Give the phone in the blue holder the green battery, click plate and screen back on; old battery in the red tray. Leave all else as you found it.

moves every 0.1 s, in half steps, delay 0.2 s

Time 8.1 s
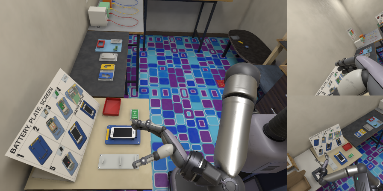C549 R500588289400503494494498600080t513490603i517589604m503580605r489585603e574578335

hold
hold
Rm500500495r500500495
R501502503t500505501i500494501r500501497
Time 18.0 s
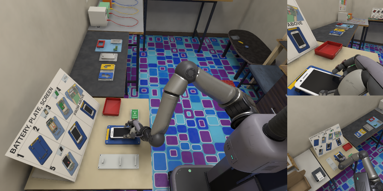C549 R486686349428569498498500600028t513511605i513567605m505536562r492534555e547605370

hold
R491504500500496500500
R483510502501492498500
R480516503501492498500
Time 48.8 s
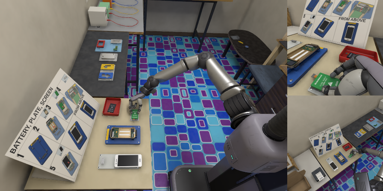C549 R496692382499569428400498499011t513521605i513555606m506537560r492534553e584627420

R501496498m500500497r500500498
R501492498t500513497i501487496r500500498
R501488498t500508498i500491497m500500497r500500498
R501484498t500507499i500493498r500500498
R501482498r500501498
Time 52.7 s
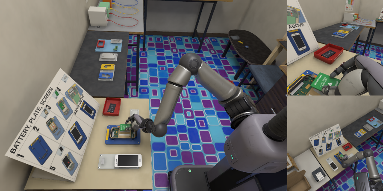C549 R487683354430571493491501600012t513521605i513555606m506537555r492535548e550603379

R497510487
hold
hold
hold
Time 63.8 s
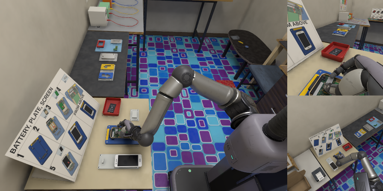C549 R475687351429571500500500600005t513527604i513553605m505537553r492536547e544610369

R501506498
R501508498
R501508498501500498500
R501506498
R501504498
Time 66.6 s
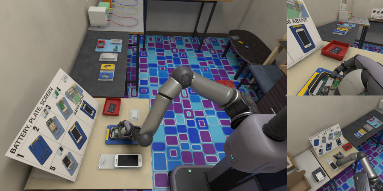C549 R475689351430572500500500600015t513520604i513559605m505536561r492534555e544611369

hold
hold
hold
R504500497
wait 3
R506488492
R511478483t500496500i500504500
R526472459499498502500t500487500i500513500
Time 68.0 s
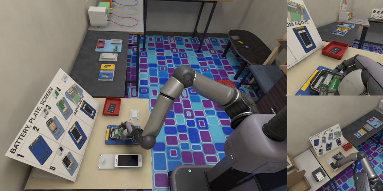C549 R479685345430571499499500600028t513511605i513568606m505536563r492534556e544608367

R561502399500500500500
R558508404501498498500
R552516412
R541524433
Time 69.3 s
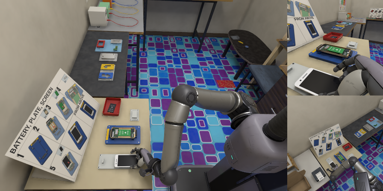C549 R496689315428569499498500600035t513506604i513573605m505536563r492534556e542612345

R487518504
R495512502
hold
hold
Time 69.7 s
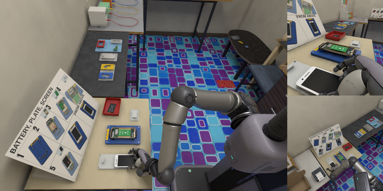C549 R493692316428570498497499600035t513506604i513573605m505536563r492534556e541615345

hold
Rt500509500i500492500
Rt500512500i500488500
Rt500504500i500495500
Rt500506499i500495499m500500499r500500499
Rt500509499i501492499m500500497r500500497
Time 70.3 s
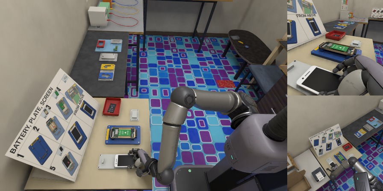C549 R493692316428570498496499600027t513511605i513567606m505536563r492534556e541615345

Rt500510499i501491499
Rt500512499i501490499m500500497
R500500500t500513498i501489498m500500497r500500498
Rt500514498i501487498r500500498
Rm500500497r500500498
hold
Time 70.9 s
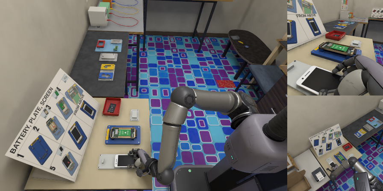C549 R493692316428570498496500600026t514513605i513567605m505536557r492534551e541615345

Rm500500497r500500498
hold
R500498500
R500496500m500501498r500501498
R500494500
R501490498
R501484498
R503480499r499501499
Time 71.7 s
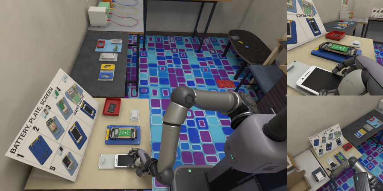C549 R493692316428570498496500600026t513513605i513567605m505537553r492535548e541615346

R503480499
R503482499
R500488500
hold
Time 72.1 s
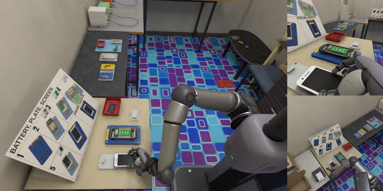C549 R493689316428570498496499600027t513513605i513567605m505537553r491536547e542613346

hold
hold
R501488507
R496478521499500502500
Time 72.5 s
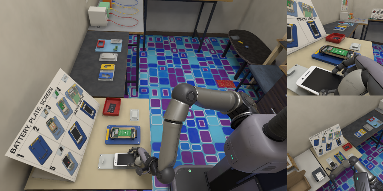C549 R493688316428570498496499600027t513513605i513567605m505537553r491536547e542612347

R490472549
R482474578498502504500e506476571
R476484603496502503500
R471492613
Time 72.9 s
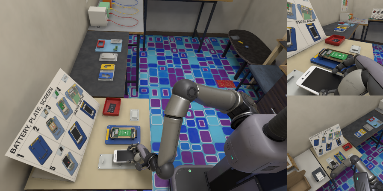C549 R491685321428569498496500600027t513513605i513567605m505537553r491536547e543610350

R470500615498502499500
R472504607498502495500
R479510584
R488514559
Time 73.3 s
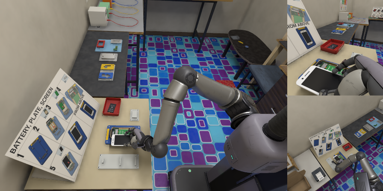C549 R486684342428569497498502600027t513513605i513567605m505537553r491536547e545606367

R495512531
R498506512
hold
hold
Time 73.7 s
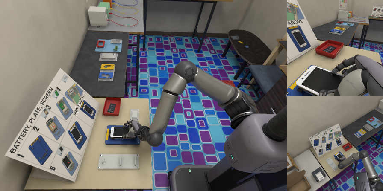C549 R484686349429570497498502600027t513513605i513567605m505537553r491536547e546607372

hold
R501502498501502498500
R501504498
R501506498
R501506498
R503506499
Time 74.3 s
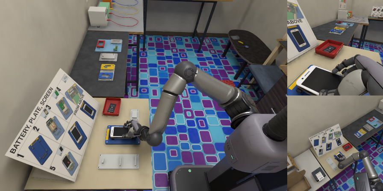C549 R484687350429571498499502600027t513513605i513567605m505537553r491536547e546607372

R503506499
R503506499
hold
R501504498
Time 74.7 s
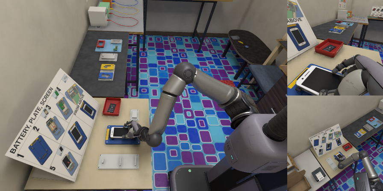C549 R484688350429571498499502600027t513513605i514567605m505537553r491536547e545608372

hold
R501498498
R501496498
R501494498
hold
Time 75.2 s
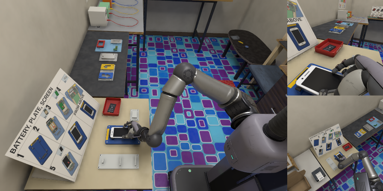C549 R484688350429571498499502600026t513513605i514567605m505537553r491536547e545608371

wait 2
Rt501509499i500491499m500500502r501500502
Rt501500500i500499500m500500505r501498505
Rt500494500i499505500r500499505
Rt501493500i500506500m500500505r500499505
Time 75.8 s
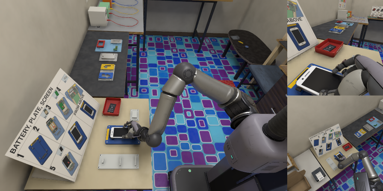C549 R484688350430571498499502600026t512513605i513567605m505537553r491536547e545608372

Rt500493500m500500505r500499505
Rt500497500
hold
hold
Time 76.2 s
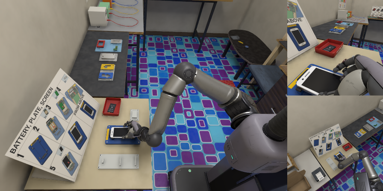C549 R484688350429571498499502600035t513507605i513572605m505537560r492534554e545608372

R503498499
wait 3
R501486498
R504472497t500496500i500504500
R513446497t500492500i500508500
R527426496501500503500
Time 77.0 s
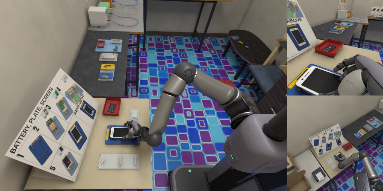C549 R484687350430571498499502600036t513506605i513573605m505537562r492533556e546608372

R544414493
R559410490502498505500
R566414489503500508500
R566422489503500508500
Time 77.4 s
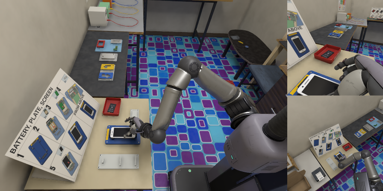C549 R488677349429570498499502600047t512498605i513580605m505537562r492533556e550601374

R554438492
R537456494501500503500
R520476497
R510490498
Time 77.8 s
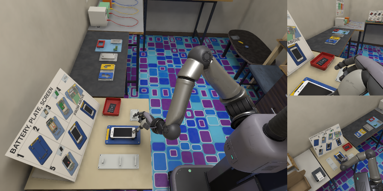C549 R499663347426567498498501600048t513498605i513581605m505537562r492533556e559591378

hold
R501498498
hold
hold
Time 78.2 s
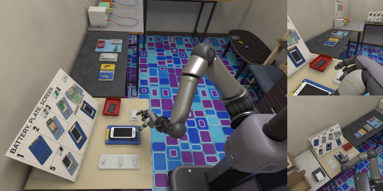C549 R501661347426567498498501600048t513498605i513581605m505537562r492533556e560590378

hold
hold
hold
hold
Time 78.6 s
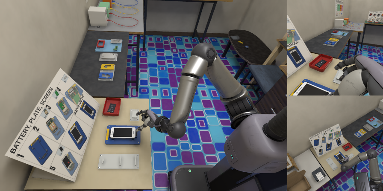C549 R501661347426567498498500600048t513498605i513581605m505537562r492533556e560590378

hold
hold
hold
hold
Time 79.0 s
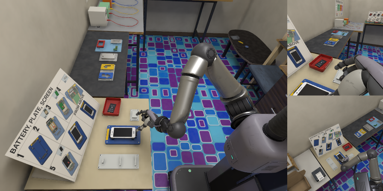C549 R501661347426567498498500600048t513498605i513581605m505537562r492533556e560590378

done
